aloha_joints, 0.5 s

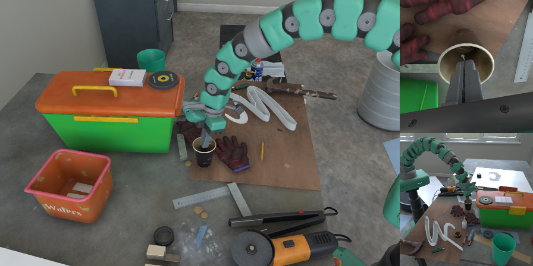R joints -35 20 6 17 3 15 -54, 601 346 889, 4 17 -98, -97 24 0, 1. Torso joints 392. Camera 20 814 1600, 59 -46 -67, -61 -79 0
[-0.611, 0.348, 0.108, 0.297, 0.045, 0.264, -0.945, 0.01, 0.392]

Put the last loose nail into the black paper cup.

[-0.625, 0.381, 0.118, 0.292, 0.067, 0.237, -0.980, 0.00, 0.392]
